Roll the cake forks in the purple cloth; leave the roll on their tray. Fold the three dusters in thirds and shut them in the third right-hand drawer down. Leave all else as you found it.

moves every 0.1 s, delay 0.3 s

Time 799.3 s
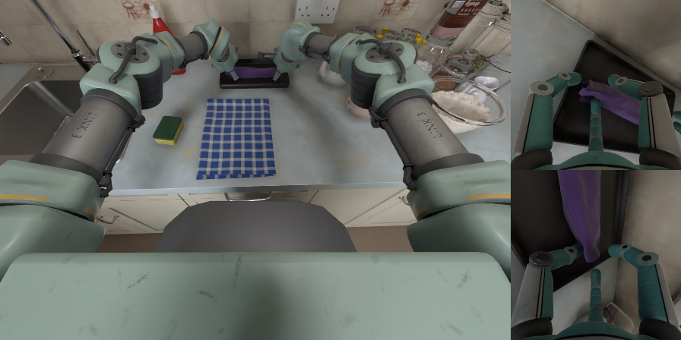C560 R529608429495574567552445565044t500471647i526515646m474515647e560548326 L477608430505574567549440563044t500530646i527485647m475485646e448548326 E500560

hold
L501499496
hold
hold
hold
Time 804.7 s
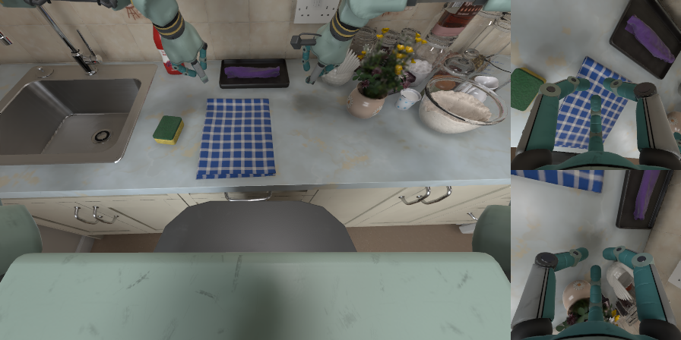C560 R546579372486593535531471590033t500475646i521512646m479512646e606512306 L461579372509593535542465584033t500525646i521488646m479488646e404510307 E500560

R512498461492484496500 L489498460489495500500
R513498460492483496500 L490499460489495500500
R513498460492483496500 L490499460489495499500
R513499460491484496500 L489499460489495499500
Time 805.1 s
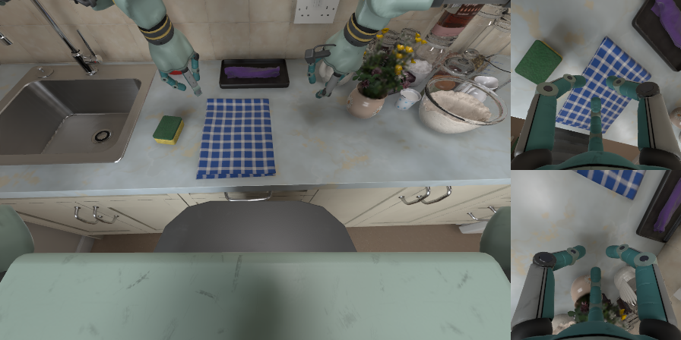C560 R549579360485596524514478597036t500474647i523513646m478513646e612512301 L458579360508597524537474589036t500526646i523487647m478487646e400507302 E500560

R512499461491484495500 L489499461489495499500
R512499461492484495500 L489499461489496499500
R511499462492484495500 L490499462489496499500
R510499467493487496500 L491499467491496499500
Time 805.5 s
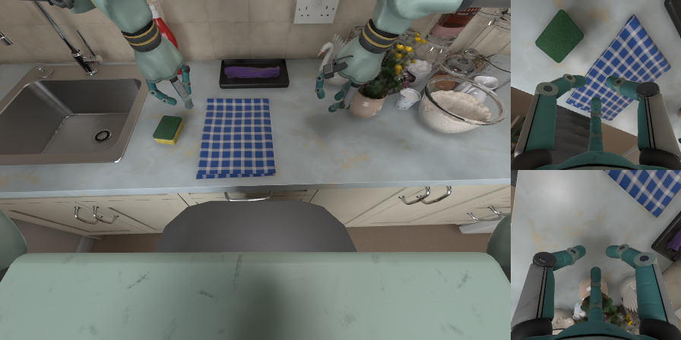C560 R554579345487599510491488599036t500474647i523513646m478513646e618512297 L454579345508599511531487594036t500526646i523487647m478487646e394506298 E500560

R507499474494490497500 L494499474493497500500
R505498485497494499500 L496499485496498500500
R502499492
hold
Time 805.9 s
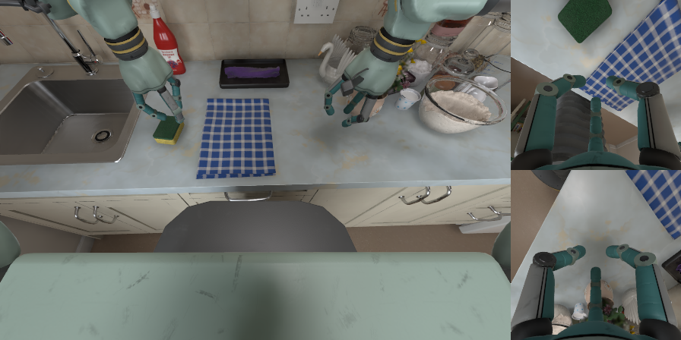C560 R558579334491600501476497597036t500474647i523513646m478513646e621511293 L451579334509600501527497596036t500526646i523487647m478487646e390507294 E500560

L500499499
hold
L500498498
R500494499e496492502 L500494498e503493502
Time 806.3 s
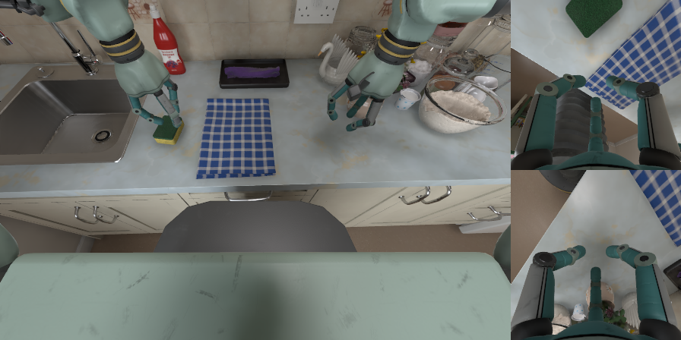C560 R558579333491600500474497597036t500474647i523513646m478513646e621512292 L451579333509600500526498596036t500526646i523487647m478487646e389507293 E500560

R500487499e496485502 L500486498e503485502
R500476499e497476502 L500477499e503477502
R500469499500500500500e497472502 L500469499e502472502
R500465499e497470502 L500466499e502470502
R500466499e497470502 L500466499e502470502
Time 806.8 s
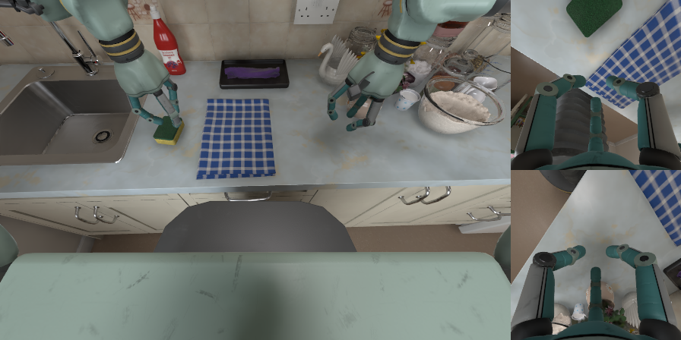C560 R558579333491600500474497597036t500474647i523513646m478513646e621510292 L451579333509600500526498596036t500526646i523487647m478487646e389506293 E500560

R499469499e498472502 L500469499e502472502
R500473499e498474503 L500473499e502474503
R500475499e498475503 L500475499e502475503
R500479498e499478504 L500479499e501477504
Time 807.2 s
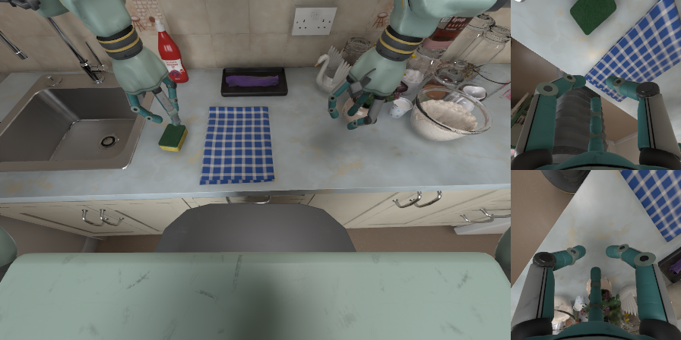C560 R558577333491600500474497597036t500474647i523513646m478513646e621508292 L451577333509600500526498596036t500526646i523487647m478487646e389504292 E500560

R500486498 L500486498e502484504
hold
hold
hold
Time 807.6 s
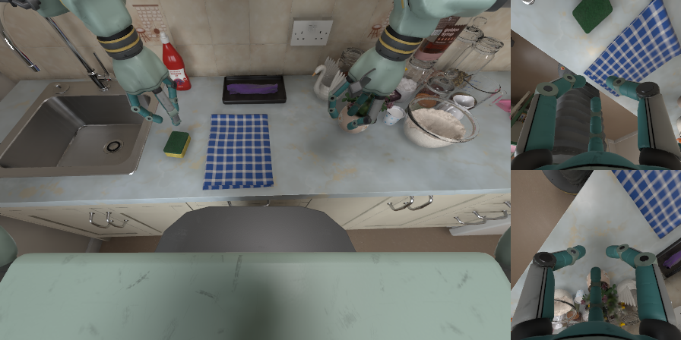C560 R558578333491600500474498597036t500474647i523513646m478513646e621509292 L451578333509600500526498596036t500526646i523487647m478487646e390505293 E500560

hold
L500497499500500500500
hold
B500499500
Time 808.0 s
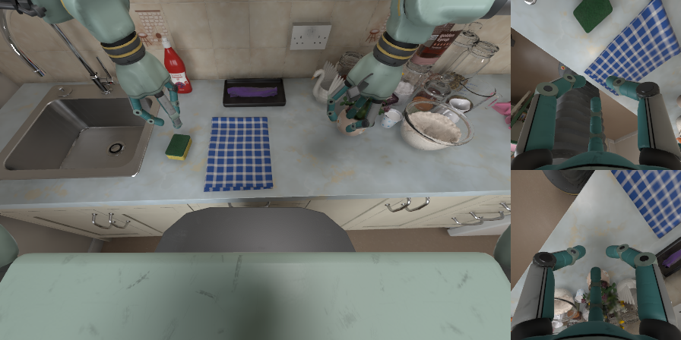C560 R558579333491600500474498597036t500474647i523513646m478513646e621511292 L451579333509600500526498596036t500526646i523487647m478487646e389506293 E500560

B499496500
L500499499 B499492500
B498488500
B498485500
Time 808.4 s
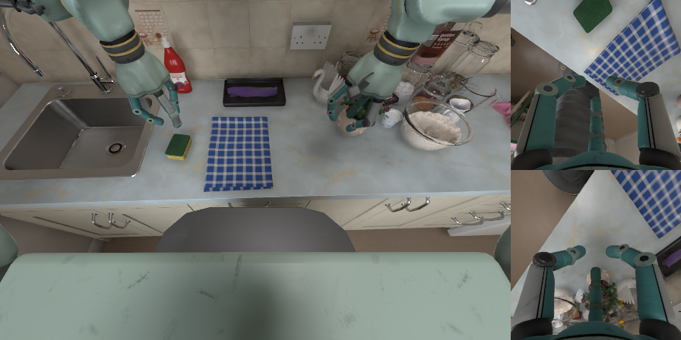C560 R558579333491600500474498597036t500474647i523513646m478513646e622511292 L451579333509600500526498596036t500526646i523487647m478487646e390506293 E500560

B496481500
B496477500
B495473500
B495470500
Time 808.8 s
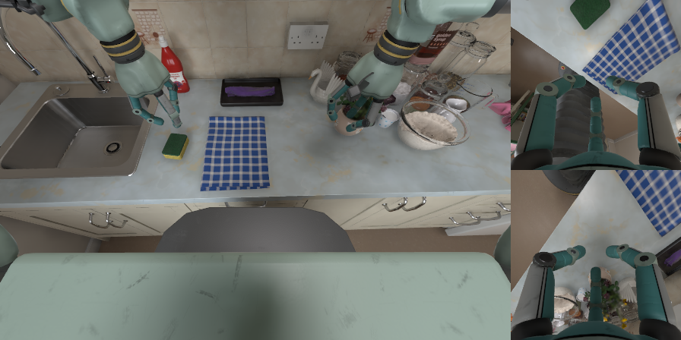C560 R558579333491600500474498597036t500474647i523513646m478513646e623511292 L451579333509600500526498596036t500526646i523487647m478487646e391506293 E500560

B495466500
B494463500
B493459500
B492456500
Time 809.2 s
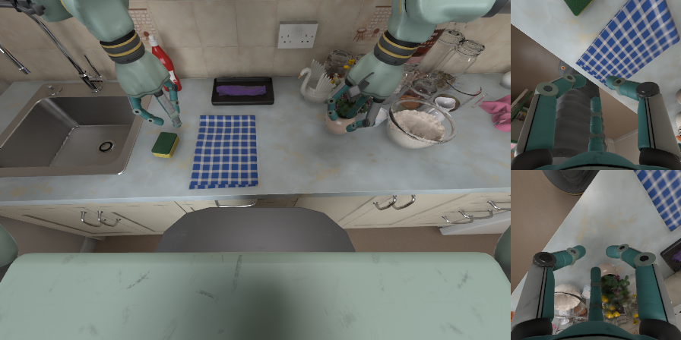C560 R558579333491600500474498597036t500474647i523513646m478513646e623511292 L451579333509600500526498596036t500526646i523487647m478487646e392506293 E500560

B493453500
B492450500
B491447499
B490444500
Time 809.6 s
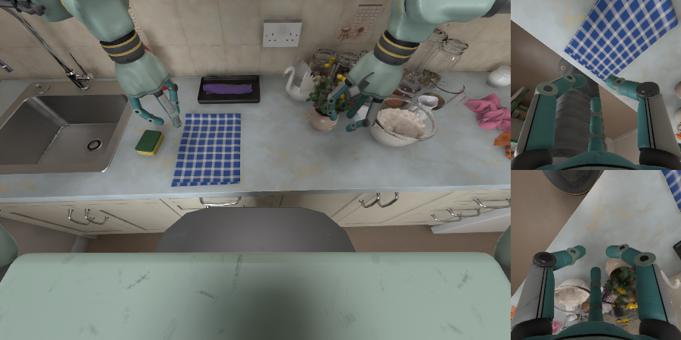C560 R558579333491600500474498597036t500474647i523513646m478513646e624511292 L451579333509600500526498596036t500526646i523487647m478487646e392506292 E500560

B491442500
B490439500
B490437499
B489435500
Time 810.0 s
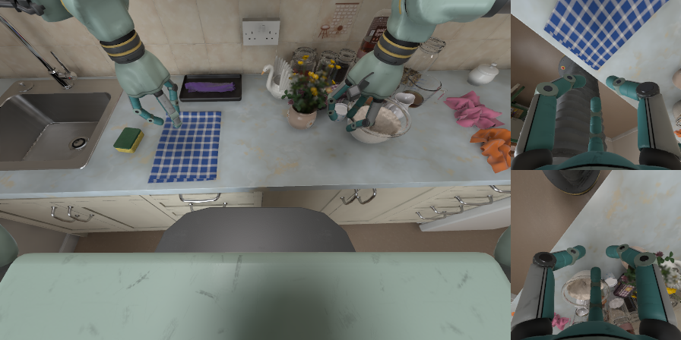C560 R558579333491600500474498597036t500474647i523513646m478513646e624511292 L451579333509600500526498596036t500526646i523487647m478487646e393506292 E500560

B489433500
B488431500
B488429500
B488428500
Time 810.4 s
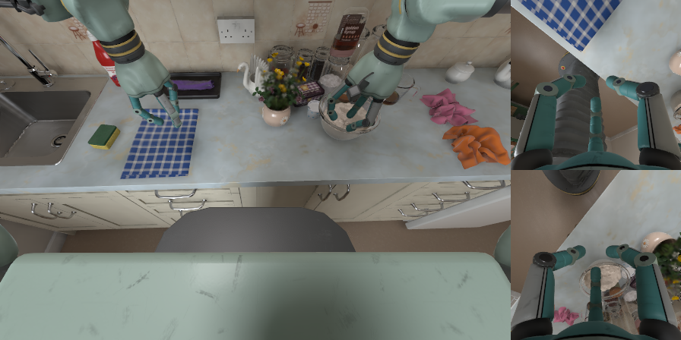C560 R558579333491600500474498597036t500474647i523513646m478513646e625511292 L451579333509600500526498596036t500526646i523487647m478487646e393506292 E500560

B488427500
B488426499
B488425500
B488424500
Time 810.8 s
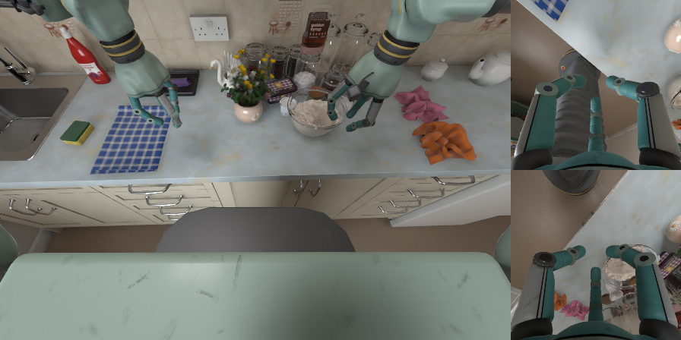C560 R558579333491600500474497597036t500474647i523513646m478513646e625511292 L451579333509600500526498596036t500526646i523487647m478487646e393506292 E500560

B487423500
B487423499
B487423500
B487424500
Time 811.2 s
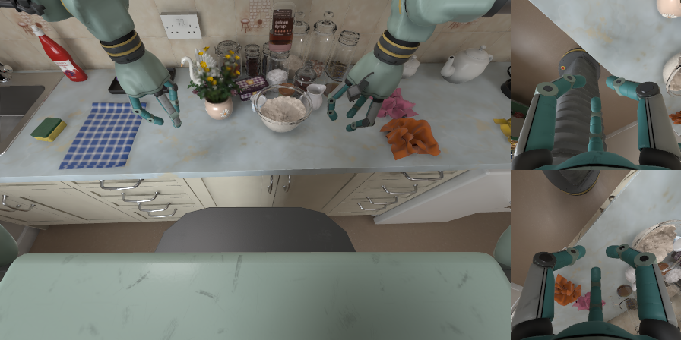C560 R558579333491600500474498597036t500474647i523513646m478513646e621511292 L451579333509600500526498596036t500526646i523487647m478487646e390506293 E500560

B487424500
B488424500
B488425500
B488426500
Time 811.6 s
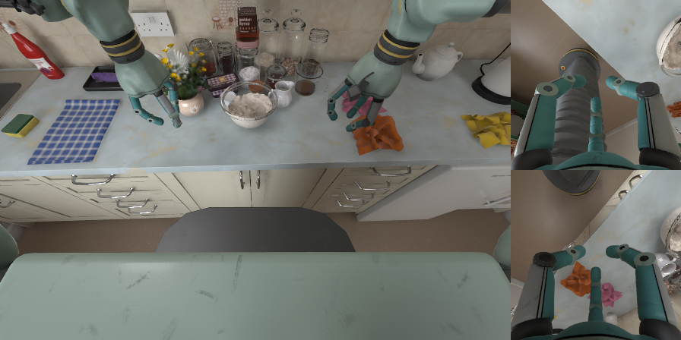C560 R558579333491600500474497597036t500474647i523513646m478513646e625511292 L451579333508600500526498596036t500526646i523487647m478487646e393506292 E500560

B487427499
B488428500
B488429500
B489431500
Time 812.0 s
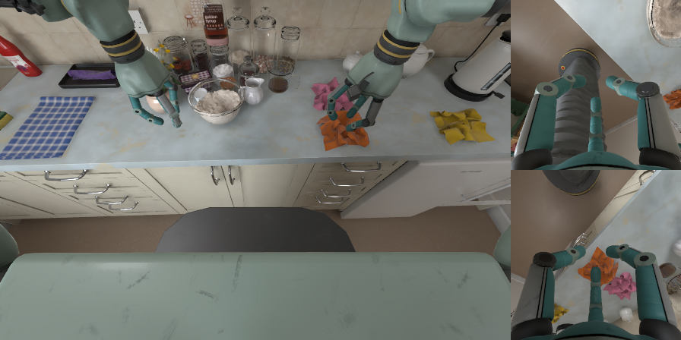C560 R558579333491600500474498597036t500474647i523513646m478513646e625511292 L451579333508600500526498596036t500526646i523487647m478487646e393506292 E500560

B489433500
B489435500
B490437500
B490439499
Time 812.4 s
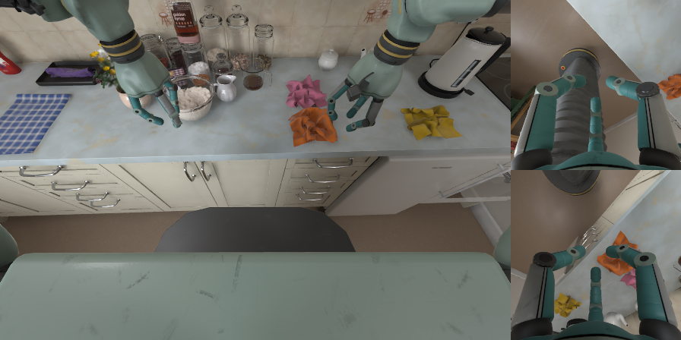C560 R558579333491600500474497597036t500474647i523513646m478513646e621511293 L451579333508600500526498596036t500526646i523487647m478487646e389506293 E500560

B490442500
B490444500
B491447500
B492450499
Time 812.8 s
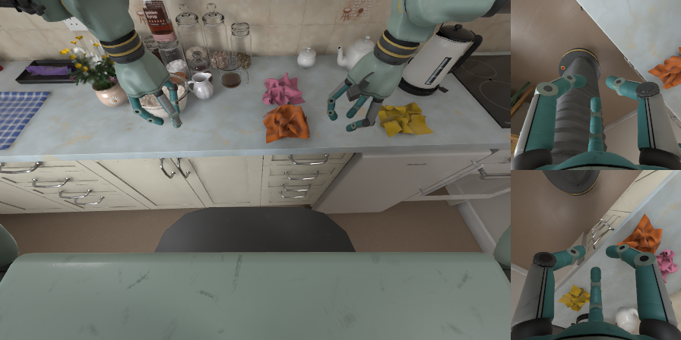C560 R558579333491600500474498597036t500474647i523513646m478513646e624511292 L451579333508600500526498596036t500526646i523487647m478487646e392506292 E500560

B493453500
B493456500
B493459500
B494463500
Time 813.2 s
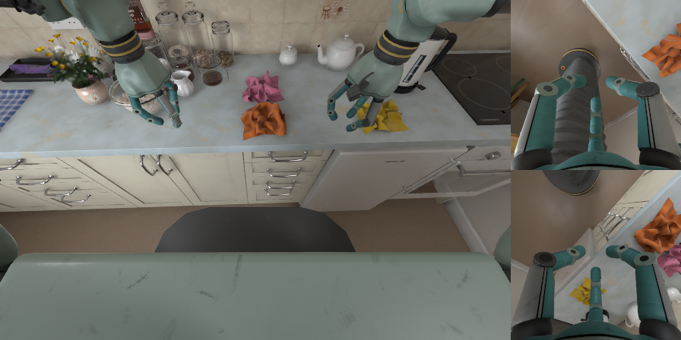C560 R558579333491600500474497597036t500474647i523513646m478513646e623511292 L451579333508600500526498596036t500526646i523487647m478487646e391506293 E500560

B495467500
B495470500
B495473500
B496477500
